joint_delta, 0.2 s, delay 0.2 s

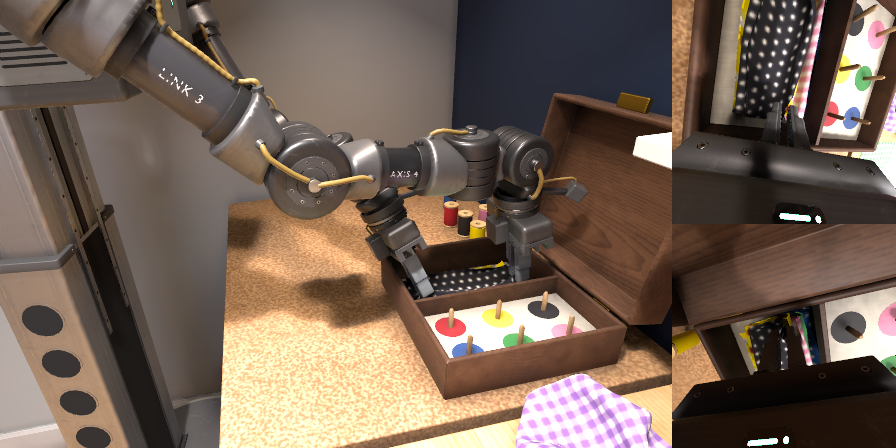R joints 38 -11 -10 51 0 -80 7, 656 -91 49, 17 8 -98, 14 -99 -5, 10. L joints 24 -7 -55 79 -8 -74 77, 491 -111 48, 41 -20 -89, 14 -95 28, 10. Torso joints 834. Camera 346 -706 461, 2 90 -44, 100 -5 -6

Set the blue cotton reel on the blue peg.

R500499499504500496501506 L506507491510483496527506 T501
